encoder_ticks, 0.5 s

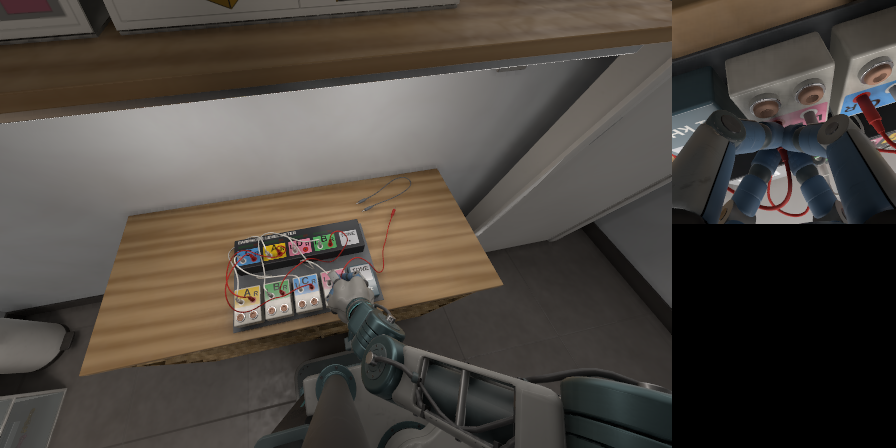R joints -22 -123 13 140 27 -2 18, 1 396 66, -10 62 -78, -48 65 59, 5, tips 0 -11 155, 7 0 155, 0 13 157, -15 0 160. Torso joints 521. Base. Head 78 60. Camera -46 228 696, 10 49 -87, 98 -21 0
1796,648,2191,3646,2355,2024,2257,5,0,-11,155,7,0,155,0,13,157,-15,0,160,521,0,0,2048,2936,2731

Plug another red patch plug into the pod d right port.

1795,649,2193,3645,2356,2022,2257,31,0,-24,157,26,0,157,0,27,158,-25,0,157,521,0,0,2048,2936,2731
